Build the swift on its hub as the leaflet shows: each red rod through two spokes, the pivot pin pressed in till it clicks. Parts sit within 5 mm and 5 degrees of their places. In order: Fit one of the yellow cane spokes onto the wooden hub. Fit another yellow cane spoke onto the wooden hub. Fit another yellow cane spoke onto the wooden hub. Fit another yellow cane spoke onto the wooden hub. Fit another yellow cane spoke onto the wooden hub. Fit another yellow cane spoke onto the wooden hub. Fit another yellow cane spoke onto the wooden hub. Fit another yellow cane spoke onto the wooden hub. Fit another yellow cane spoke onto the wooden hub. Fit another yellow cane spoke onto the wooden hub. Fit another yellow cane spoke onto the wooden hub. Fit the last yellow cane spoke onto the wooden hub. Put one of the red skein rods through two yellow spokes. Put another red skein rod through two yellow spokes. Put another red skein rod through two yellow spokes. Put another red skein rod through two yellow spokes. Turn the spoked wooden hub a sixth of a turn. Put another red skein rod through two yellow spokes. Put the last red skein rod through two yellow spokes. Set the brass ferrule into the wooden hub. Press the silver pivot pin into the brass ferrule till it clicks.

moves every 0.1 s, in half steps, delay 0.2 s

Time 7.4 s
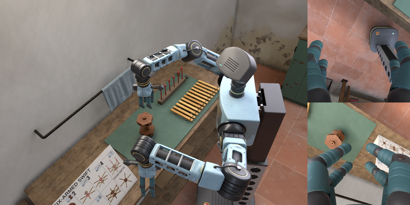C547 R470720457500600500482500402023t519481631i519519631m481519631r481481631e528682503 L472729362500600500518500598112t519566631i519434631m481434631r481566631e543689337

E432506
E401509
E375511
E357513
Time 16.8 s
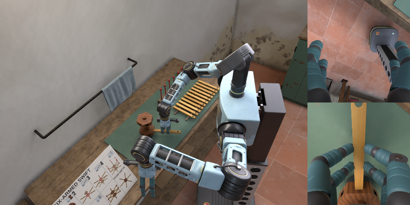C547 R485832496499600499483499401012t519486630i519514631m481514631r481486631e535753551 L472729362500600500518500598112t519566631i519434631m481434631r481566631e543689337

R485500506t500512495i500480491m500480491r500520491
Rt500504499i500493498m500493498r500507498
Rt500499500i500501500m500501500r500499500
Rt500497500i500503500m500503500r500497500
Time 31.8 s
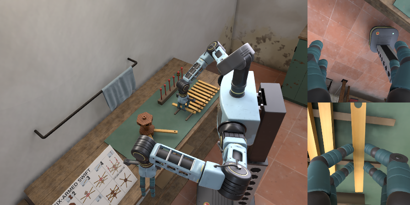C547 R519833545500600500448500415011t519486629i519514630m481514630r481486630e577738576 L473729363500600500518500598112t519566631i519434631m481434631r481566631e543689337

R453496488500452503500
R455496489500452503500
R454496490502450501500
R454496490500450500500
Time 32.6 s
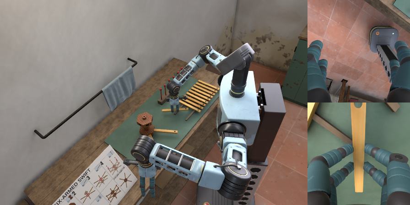C547 R503833541500600500501500400011t519486629i519514630m481514630r481486630e564742573 L473729363500600500518500598112t519566631i519434631m481434631r481566631e543689337

R455496489499452502500
R453496488500452500500
R453496488500450500500
R453496488502450501500
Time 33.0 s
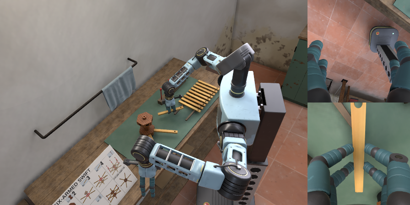C547 R495832540500600500528500404011t519486629i519514630m481514630r481486630e558744571 L473729363500600500518500598112t519566631i519434631m481434631r481566631e543689337

R455498486502452501500e457502477
R454498483502452501500
R452498476499452502500
R454500470499454502500
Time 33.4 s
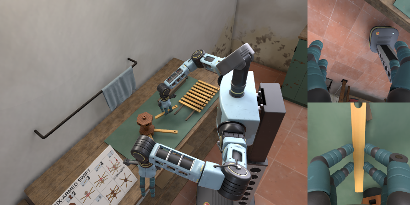C547 R487832538500600500554500416011t519486629i519514630m481514630r481486630e551745567 L472729363500600500518500598112t519566631i519434631m481434631r481566631e543689337

R461500468500460500500t500520491i500466479m500467479
R472500472502470501500
R484500482502482501500
hold
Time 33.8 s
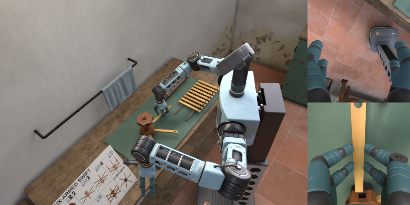C547 R479832533500600500574500432011t519486629i519514630m481514630r481486630e544746563 L472729363500600500518500598112t519566631i519434631m481434631r481566631e543689337

hold
hold
hold
hold
R498498496498500499500
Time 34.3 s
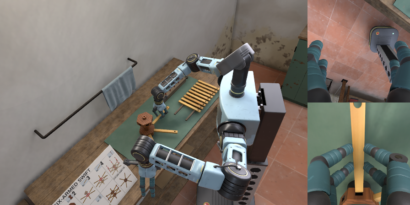C547 R477832531500600500577500437011t519486630i519513630m481514630r481486630e542747561 L473729363500600500518500598112t519566631i519434631m481434631r481566631e543689337

R494498492
R490498487
R488498483498500499500
R484498479
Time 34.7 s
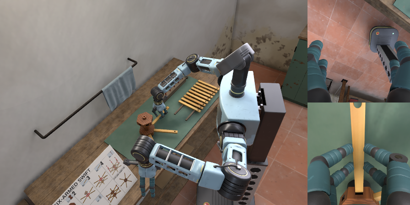C547 R477832530500600500577500437011t519486630i519513630m481514630r481486630e541747560 L473729363500600500518500598112t519566631i519434631m481434631r481566631e543689337

R480498473
R479498472
R482498472500502500500
R493498476500510500500
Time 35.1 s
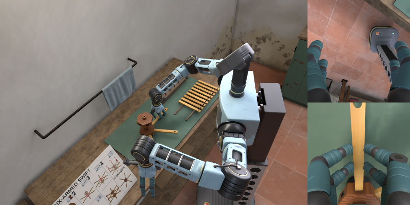C547 R474832527501600499577499437011t519486630i519513630m481514630r481486630e538748557 L472729363500600500518500598112t519566631i519434631m481434631r481566631e543689337

R506498477500518500500
R520498475499530502500
R527498470499538502500
R529498467500542500500e505502504
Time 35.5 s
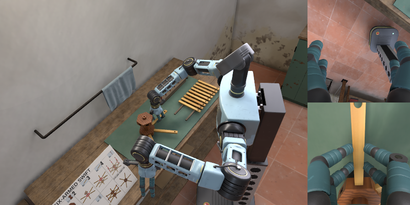C547 R472832523501600500573499432011t519486630i519514630m481514630r481486630e536748555 L472729363500600500518500598112t519566631i519434631m481434631r481566631e543689337

R529498464500544500500e503502503
R526498462500546500500e498502499
R525498461498546499500e498504496
R521498458498546499500
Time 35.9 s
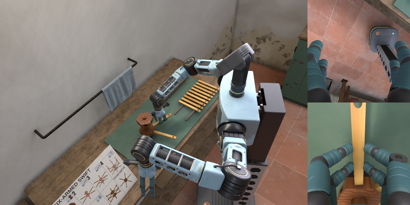C547 R477832517501600499554499416011t519486630i519514630m481513630r481486630e537749556 L473729363500600500518500598112t519566631i519434631m481434631r481566631e543689337

R520498457498546499500
R516498456500546500500
R513498456500546500500
R511498455499544502500
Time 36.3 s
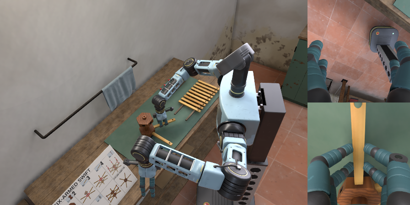C547 R480832510501600499530499405011t519486630i519513630m481513630r481486630e537750555 L472729363500600500518500598112t519566631i519434631m481434631r481566631e543689337

R508498455499546502500
R504498454499546502500
R501498454500544500500
R499498460500540500500
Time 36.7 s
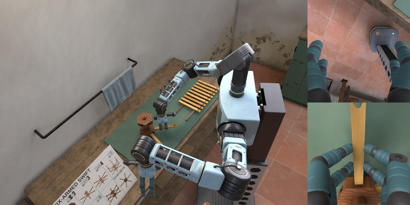C547 R481832503501600499504499400011t519486630i519513630m481513630r481486630e535752553 L472729363500600500518500598112t519566631i519434631m481434631r481566631e543689337

R498498467500532500500
R498498483499518502500
R500498497499504502500t500516494i500474486m500474486r500527486
Rt500505498i500490496m500491496r500510496
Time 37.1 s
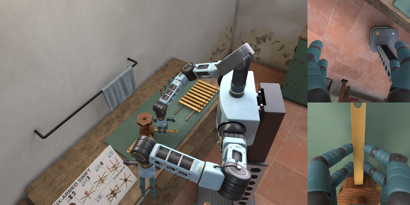C547 R481832496501600499482499402011t519486630i519514630m481513630r481486630e533754549 L472729362500600500518500598112t519566631i519434631m481434631r481566631e543689337

Rt500499500i500501500m500501500r500499500
Rt500497500i500503500m500503500r500497500
Rt500497500i500503500m500503500r500497500
hold
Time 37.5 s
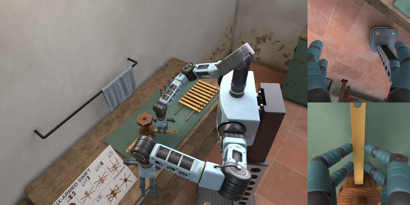C547 R481832496500600498482498402015t519484630i519515630m481515630r481484631e533754549 L473729362500600500518500598112t519566631i519434631m481434631r481566631e543689337

hold
Rt500499500i500503500m500503500r500498500
Rt500498500r500497500
Rt500498501i500503501m500503501
Rt500498501
hold
Ri500501500
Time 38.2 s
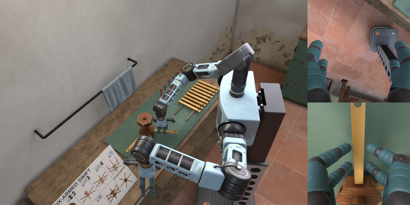C547 R481832496500600498482498402025t519479631i519521631m481521631r481479631e533754549 L472729362500600500518500598112t519566631i519434631m481434631r481566631e543689337

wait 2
R503482500t500503500i500495499m500495499r500503500
R505466504t500509497i500486495m500486495r500513496
R519454521500504500500t500504499i500493498m500493498r500506499e510474529
R537452540501510498500t500498501i500503501m500503501r500498501
R559466567501518498500
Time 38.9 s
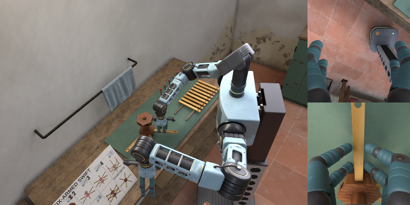C547 R481829497500600498482498402014t519484630i519514629m481514629r481485629e533753549 L472729362500600500518500598112t519566631i519434631m481434631r481566631e543689337

R574482587501522498500i500506502
R585498598500526500500t500499500
R590506602500526500500
R590510602501528498500
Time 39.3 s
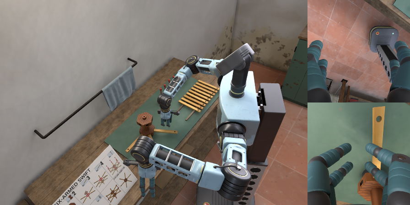C547 R490823507500600499472499404022t519481631i519519631m481519631r481481631e540749559 L472729362500600500518500598112t519566631i519434631m481434631r481566631e543689337

R590512602501528498500
R588514601501528498500
R588516601501528498500
R590518602501528498500
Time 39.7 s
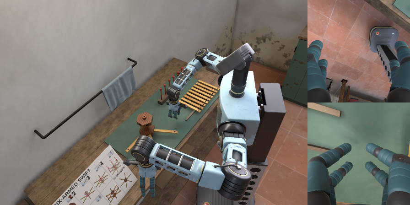C547 R504825524499600499458499409022t519481631i519519631m481519631r481481631e558745570 L473729363500600500518500598112t519566631i519434631m481434631r481566631e543689337

R588518601501526498500
R586524600501524498500
R583528594501522498500
R567528579501518498500
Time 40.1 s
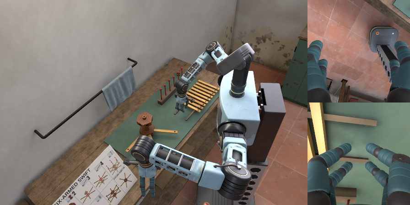C547 R519828541500600499444499417022t519481631i519519631m481519631r481481631e575738576 L473729363500600500518500598112t519566631i519434631m481434631r481566631e543689337

R550524559501514498500
R529516534
hold
hold
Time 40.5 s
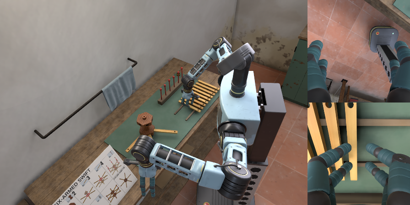C547 R529833554500600500436500423022t519481631i519519631m481519631r481481631e585733577 L473729363500600500518500598112t519566631i519434631m481434631r481566631e543689337

hold
R503500500
hold
R504508498
R503522497500500503500
R503532497
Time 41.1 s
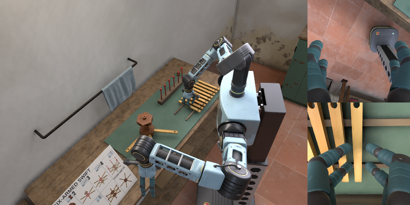C547 R530833555501600500435500424022t519481631i519519631m481519631r481481631e586732577 L473729363500600500518500598112t519566631i519434631m481434631r481566631e543689337

R501532496
R499528494t500505500i500496500m500495500r500505500
R498520493
R496514492i500496500
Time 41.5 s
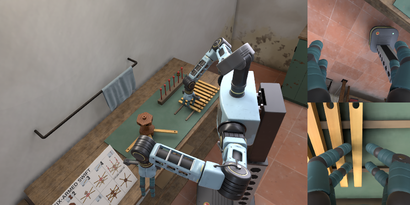C547 R530838554500600500435500424022t519481631i519519631m481519631r481481631e585734577 L473729363500600500518500598112t519566631i519434631m481434631r481566631e543689337

Rt500508497i500486495m500486495r500514495
R498494496t500517492i500474487m500474487r500526487
R497474495t500519490i500471484m500471483r500530483
R486460491500492500500t500516492i500475487m500474486r500526486
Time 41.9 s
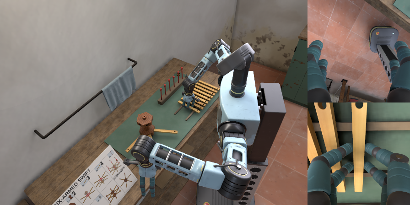C547 R530841553500600500435500424014t519485631i519516631m481515631r481484631e583736577 L473729363500600500518500598112t519566631i519434631m481434631r481566631e543689337

R473456486500480500500m500475487
R461464481500468500500t500517492i500473485m500473485r500527485
R454478480500458500500t500518491i500471483m500471483r500529483
R448488481500454500500r500530483
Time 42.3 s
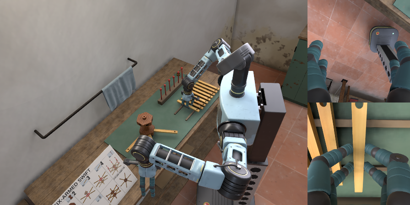C547 R527836552499600500438500421012t519486630i519514630m481514631r481486631e584735577 L473729363500600500518500598112t519566631i519434631m481434631r481566631e543689337

R448496481500452500500m500470483e453518495
R448496481500452500500t500519491i500470483m500470482r500530482
R448496481502452501500
R448496481500452500500
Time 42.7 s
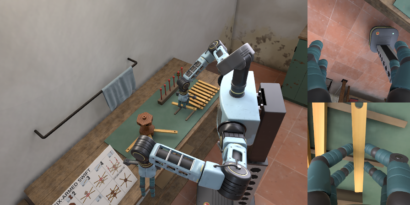C547 R519833549500600500460500408012t519487630i519514630m481514631r481486630e578737577 L472729363500600500518500598112t519566631i519434631m481434631r481566631e543689337

R446496481502452501500
R446498481500452500500
R448498481500452500500
R448496481500452500500
